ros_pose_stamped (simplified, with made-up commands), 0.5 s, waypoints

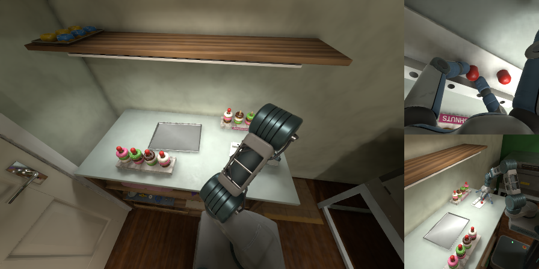R 507 -84 30, 13 11 -99, 35 93 15, 20, tips 0 -18 158, 124 0 138, 0 21 158, -124 0 138. Base. Camera 18 174 705, 66 9 -75, 14 -99 0
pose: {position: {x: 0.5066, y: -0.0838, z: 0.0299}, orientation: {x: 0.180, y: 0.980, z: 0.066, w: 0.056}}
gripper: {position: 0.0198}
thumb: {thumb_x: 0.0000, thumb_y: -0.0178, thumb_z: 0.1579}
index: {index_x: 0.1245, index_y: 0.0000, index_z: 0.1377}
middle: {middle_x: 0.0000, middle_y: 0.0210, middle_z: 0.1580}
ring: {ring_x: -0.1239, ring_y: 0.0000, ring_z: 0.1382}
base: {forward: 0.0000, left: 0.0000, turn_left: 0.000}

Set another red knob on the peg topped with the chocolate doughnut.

pose: {position: {x: 0.5112, y: -0.0800, z: 0.0630}, orientation: {x: 0.188, y: 0.978, z: 0.066, w: 0.056}}
gripper: {position: 0.0023}
thumb: {thumb_x: 0.0000, thumb_y: -0.0088, thumb_z: 0.1521}
index: {index_x: 0.1155, index_y: 0.0000, index_z: 0.1456}
middle: {middle_x: 0.0000, middle_y: 0.0055, middle_z: 0.1495}
ring: {ring_x: -0.1154, ring_y: 0.0000, ring_z: 0.1456}
